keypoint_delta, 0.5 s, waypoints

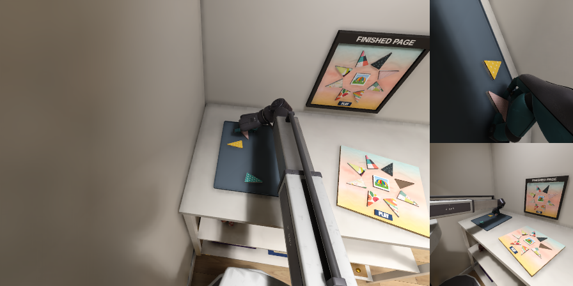R 141 767 673, -8 93 37, -99 -3 -15, 16, tips 17 22 104, 17 74 105, 7 33 76, -8 29 69, -17 31 61. Base. Camera 770, 0 78 62, 100 0 0

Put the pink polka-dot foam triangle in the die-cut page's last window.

R499494500508500500496500499t499497501i500502500m500502509r499501508l500501508 B500500500
